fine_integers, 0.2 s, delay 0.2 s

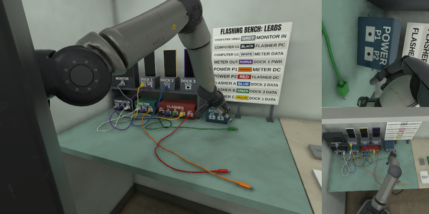R 212 -711 58, -37 -52 -77, 82 -58 0, 14, tips 13 21 105, 13 58 105, 5 37 62, -8 34 56. Base. Camera -298 -148 362, 85 -41 -33, -45 -89 -5
21225,-71066,5794,23873,12386,-8731,1427,1283,2058,10464,1259,5824,10510,540,3666,6250,-820,3381,5560,0,0,0

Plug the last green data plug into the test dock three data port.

20844,-71267,4581,23852,12375,-8737,1457,1296,2038,10466,1319,5864,10530,532,3672,6210,-822,3380,5513,10,-2,3
